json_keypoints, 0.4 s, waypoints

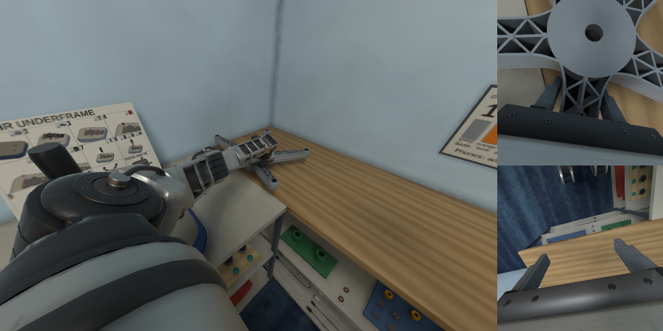R 397 -82 431, 0 0 -100, 0 100 0, 110. L 573 565 48, 21 47 -86, 91 -42 -1, 59. Base. Head 50 35. Camera 98 69 532, 52 63 -58, 77 -64 0
{"right": {"points": [397.0, -82.0, 550.7, 396.8, -147.2, 430.8, 396.8, -17.2, 430.6]}, "left": {"points": [547.7, 508.1, 150.4, 608.7, 548.1, 47.3, 536.9, 581.2, 48.0]}, "base": [0.0, 0.0, 0.000], "head": [0.872, 0.613]}

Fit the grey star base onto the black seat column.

{"right": {"points": [395.2, -83.7, 551.5, 395.2, -148.7, 431.5, 395.2, -18.7, 431.5]}, "left": {"points": [537.7, 454.1, 220.6, 605.1, 484.7, 120.0, 550.3, 526.6, 119.7]}, "head": [0.871, 0.613]}
